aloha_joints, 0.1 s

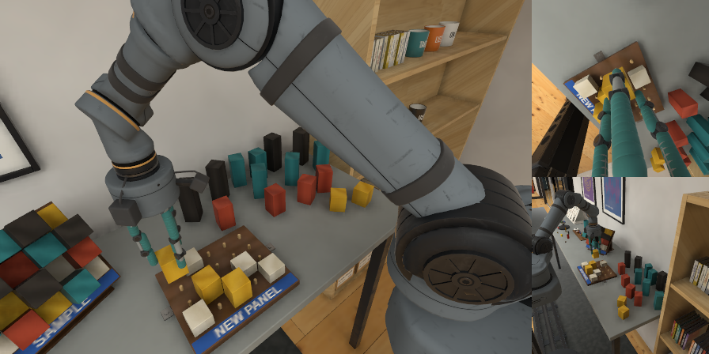R joints -66 40 41 86 -16 61 -93, 502 334 131, 0 0 -100, 97 22 0, 51. Torso joints 833. Base. Camera 89 398 557, 65 -49 -57, -63 -77 -5
[-1.157, 0.693, 0.724, 1.507, -0.282, 1.060, -1.620, 0.40, 0.833, 0.000, 0.000, 0.000]

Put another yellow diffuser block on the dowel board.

[-1.146, 0.679, 0.735, 1.497, -0.282, 1.059, -1.649, 0.25, 0.833, 0.000, 0.000, 0.000]
